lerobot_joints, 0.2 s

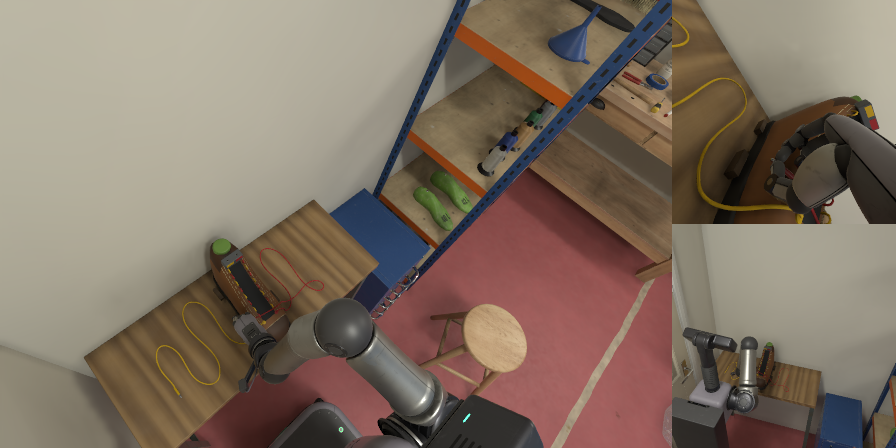R joints 133 -11 25 122 45 55 -32, 491 -31 74, 32 -20 -93, 95 1 32, 0, tips 15 31 91, 16 45 92, 6 37 57, -8 35 50. Torso joints 783. Base. Camera 251 88 1043, 27 -46 -84, -68 -71 17
{"j1.pos": 133.4, "j2.pos": -10.9, "j3.pos": 24.9, "j4.pos": 121.8, "j5.pos": 44.9, "j6.pos": 54.7, "j7.pos": -32.2, "grip.pos": 0, "thumb_x.pos": 14.7, "thumb_y.pos": 31.1, "thumb_z.pos": 91.0, "index_x.pos": 16.3, "index_y.pos": 44.5, "index_z.pos": 92.1, "middle_x.pos": 5.5, "middle_y.pos": 36.9, "middle_z.pos": 56.9, "ring_x.pos": -8.5, "ring_y.pos": 34.7, "ring_z.pos": 50.0, "t1.pos": 783.3, "forward.pos": 0.0, "left.pos": 0.0, "turn_left.pos": 0.0}

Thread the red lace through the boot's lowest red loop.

{"j1.pos": 133.2, "j2.pos": -11.4, "j3.pos": 28.0, "j4.pos": 120.2, "j5.pos": 49.8, "j6.pos": 52.3, "j7.pos": -35.5, "grip.pos": 0, "thumb_x.pos": 15.3, "thumb_y.pos": 35.2, "thumb_z.pos": 89.0, "index_x.pos": 16.7, "index_y.pos": 41.2, "index_z.pos": 90.3, "middle_x.pos": 5.5, "middle_y.pos": 36.8, "middle_z.pos": 56.6, "ring_x.pos": -8.5, "ring_y.pos": 35.1, "ring_z.pos": 49.7, "t1.pos": 783.2, "forward.pos": 0.0, "left.pos": -0.2, "turn_left.pos": 0.0}
